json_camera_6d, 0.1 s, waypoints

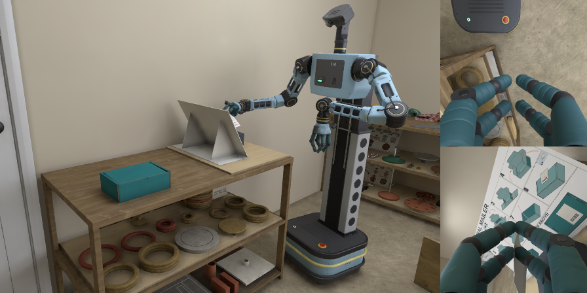R 32 -200 1981, -59 29 -76, -30 79 53, 0, tips 19 -4 131, 19 8 131, -19 8 131, -19 -5 131. L 491 13 1657, -2 96 28, 48 26 -84, 4, tips 19 10 131, 19 -10 131, -19 -10 131, -19 10 131. Base. Camera 565, 2 -96 -28
{"right": {"position": [0.032, -0.200, 1.981], "rotation": [-0.753, -0.539, 0.377, -0.299, 0.791, 0.534], "gripper": 0.000, "thumb": [0.019, -0.004, 0.131], "index": [0.019, 0.008, 0.131], "middle": [-0.019, 0.008, 0.131], "ring": [-0.019, -0.005, 0.131]}, "left": {"position": [0.491, 0.013, 1.657], "rotation": [0.878, -0.115, 0.464, 0.478, 0.259, -0.839], "gripper": 0.004, "thumb": [0.019, 0.010, 0.131], "index": [0.019, -0.010, 0.131], "middle": [-0.019, -0.010, 0.131], "ring": [-0.019, 0.010, 0.131]}, "base": [0.000, 0.000, 0.000]}

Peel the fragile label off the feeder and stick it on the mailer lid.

{"right": {"position": [0.091, -0.172, 1.918], "rotation": [-0.799, -0.587, 0.128, -0.455, 0.731, 0.508], "gripper": 0.000, "thumb": [0.019, -0.001, 0.130], "index": [0.019, 0.003, 0.129], "middle": [-0.019, 0.003, 0.129], "ring": [-0.019, 0.000, 0.129]}, "left": {"position": [0.490, 0.014, 1.658], "rotation": [0.878, -0.118, 0.464, 0.478, 0.265, -0.838], "gripper": 0.004, "thumb": [0.019, 0.010, 0.131], "index": [0.019, -0.010, 0.131], "middle": [-0.019, -0.010, 0.131], "ring": [-0.019, 0.010, 0.131]}, "base": [0.000, 0.000, 0.000]}
